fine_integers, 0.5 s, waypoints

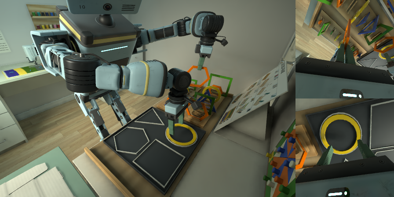R 598 -51 855, 10 -2 -99, 5 -100 3, 74. L 535 265 1018, -11 6 -99, 47 -88 -11, 5. Base. Camera 790 -460 1253, -56 65 -51, 76 65 -1
59784,-5085,85464,31097,790,1615,7379,53507,26489,101758,-29592,-7440,1451,507,0,0,0

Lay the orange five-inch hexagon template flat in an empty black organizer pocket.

50953,-8520,89439,29379,2634,6542,7379,53329,18058,102141,-24880,-15658,2807,0,-10,1,1
